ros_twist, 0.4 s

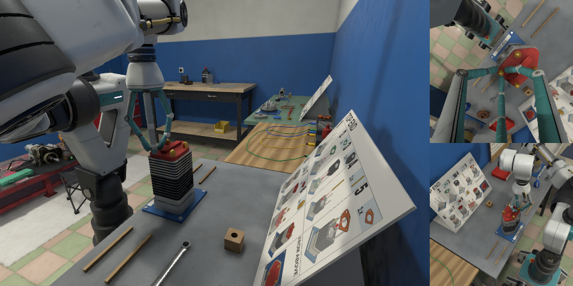R 268 -43 186, 0 0 -100, 99 16 0, 18, tips 0 -16 200, 13 8 199, -13 8 199. Camera 611 -451 392, -37 86 -36, 92 39 -2

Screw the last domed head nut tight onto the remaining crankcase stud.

twist: {linear: {x: 0.000, y: -0.002, z: 0.000}, angular: {x: 0.00, y: 0.00, z: -0.38}}
gripper: {position: 0.008}
thumb: {thumb_x: 0.000, thumb_y: 0.015, thumb_z: 0.000}
index: {index_x: -0.011, index_y: -0.006, index_z: 0.001}
middle: {middle_x: 0.010, middle_y: -0.008, middle_z: 0.001}
